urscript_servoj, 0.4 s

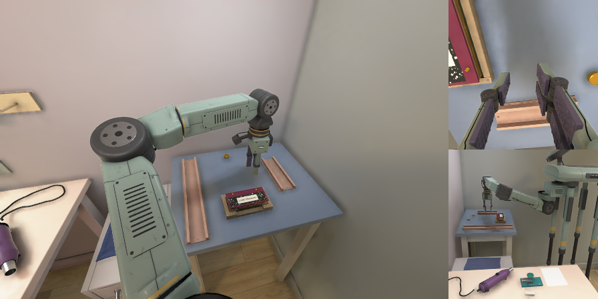R joints -25 110 85 100 69 91 -159, 662 -231 73, 0 0 -100, 99 -13 0, 36. Torso joints 554. Base. Camera 240 -20 498, 78 -18 -60, -23 -97 0
servoj([-0.4371, 1.9276, 1.4879, 1.7488, 1.2007, 1.5866, -2.7710])
rq_move(178)
set_torso([0.554])
set_base([0.000, 0.000, 0.0000])

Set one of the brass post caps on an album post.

servoj([-0.2541, 1.8821, 1.5755, 1.3463, 1.2648, 1.6325, -2.6479])
set_torso([0.555])
set_base([0.000, 0.000, 0.0001])
